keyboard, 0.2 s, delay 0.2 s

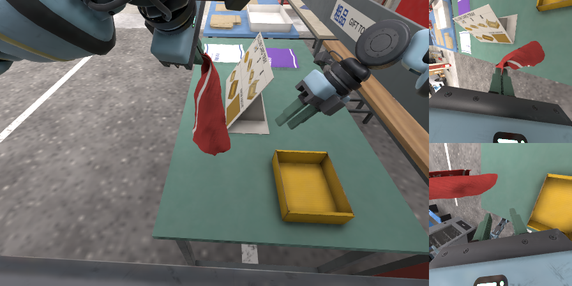R 175 314 348, -54 84 1, 80 51 31, 40. L -33 166 372, 17 76 63, -20 65 -73, 2. Base. Camera 1396, 0 75 67, 100 0 0

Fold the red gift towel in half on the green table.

R> d1 f6 k4 e7 j2 L> d2 r6 w2 i2 e1 j5 x2
